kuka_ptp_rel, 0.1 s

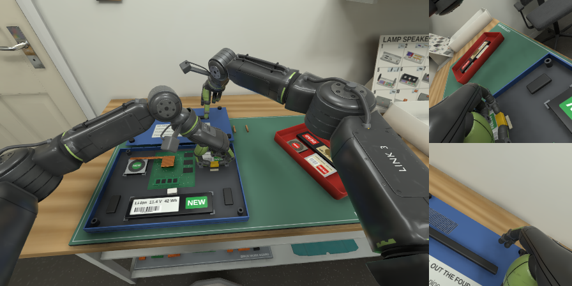R joints 97 13 -95 54 80 -61 51, 684 -47 840, -5 18 -98, 100 -3 -6, 87, tips 15 -4 124, 24 98 125, 7 98 125, -10 40 66, -22 39 59. L joints 79 22 -71 97 94 -71 -21, 423 -50 817, 0 -1 -100, 6 100 -1, 10, tips 18 -29 107, 18 -63 108, 6 -45 63, -10 -43 55, -22 -42 50. Torso joints 228. Base. Head -7 43. Camera 106 -10 1203, 72 -9 -68, -12 -99 0

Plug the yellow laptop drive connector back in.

R: GRIP(87.6)
L: PTP_REL {A1 -0.04, A2 0.07, A3 0.01, A4 0.02, A5 0.01, A6 0.01, A7 -0.06}
L: GRIP(0.0)
